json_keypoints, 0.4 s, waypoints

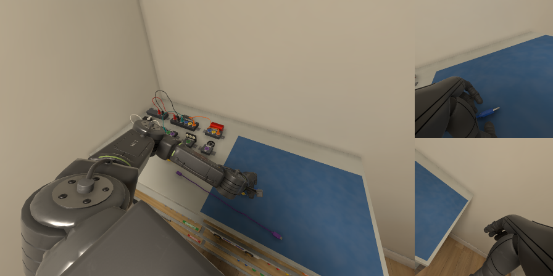R 344 -420 309, 0 0 -100, 100 1 0, 81, tips 13 -10 103, 18 89 104, 3 90 105, -11 90 102, -24 88 86. L 455 65 39, 10 -43 -90, -97 -24 1, 20, tips 14 -16 91, 14 -62 92, 6 -36 62, -8 -34 55, -18 -33 50. Base. Head 37 46. Camera 117 47 622, 56 42 -72, 60 -80 0
{"right": {"points": [343.1, -420.1, 429.5, 293.4, -420.4, 309.2, 394.0, -419.6, 309.7], "thumb": [12.5, -10.4, 103.3], "index": [17.7, 89.0, 104.3], "middle": [3.3, 89.6, 105.3], "ring": [-10.5, 89.9, 102.2], "little": [-23.7, 87.9, 85.7]}, "left": {"points": [442.6, 116.4, 146.8, 435.0, 60.5, 39.1, 474.1, 70.0, 38.9], "thumb": [13.7, -16.5, 91.0], "index": [13.6, -62.3, 91.6], "middle": [5.5, -36.4, 62.1], "ring": [-8.1, -34.2, 55.1], "little": [-17.7, -32.9, 49.8]}, "base": [0.0, 0.0, 0.000], "head": [0.638, 0.799]}

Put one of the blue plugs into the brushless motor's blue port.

{"right": {"points": [343.0, -419.9, 429.5, 293.3, -420.3, 309.3, 393.9, -419.5, 309.8], "thumb": [12.5, -10.3, 103.3], "index": [17.8, 89.0, 104.3], "ring": [-10.6, 89.9, 102.2]}, "left": {"points": [466.8, 124.7, 108.0, 461.6, 69.3, 0.5, 492.7, 75.7, 0.4], "thumb": [14.3, -21.0, 90.1], "index": [14.6, -57.3, 91.6], "middle": [5.5, -36.5, 62.2], "ring": [-8.1, -34.2, 55.3], "little": [-17.2, -33.1, 49.4]}, "base": [0.0, 0.1, 0.000]}
